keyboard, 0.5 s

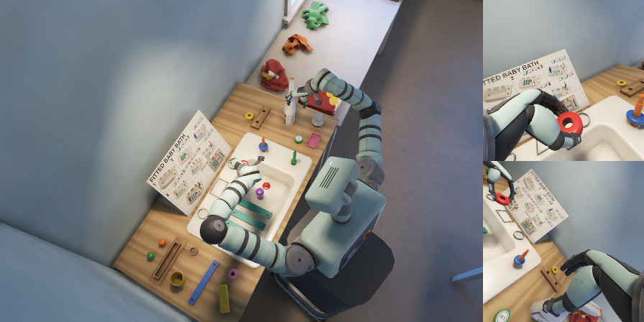R 153 1204 912, 0 100 0, -94 0 33, 57, tips 13 5 105, 18 74 106, 3 74 106. L -96 1307 674, 22 89 40, 87 0 -49, 36, tips 13 -13 104, 17 -63 105, 4 -62 105. Base. Camera 1597, -7 88 47, 100 8 0

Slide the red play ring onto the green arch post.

R> d1 L> d106 f1 w55 e13 x15
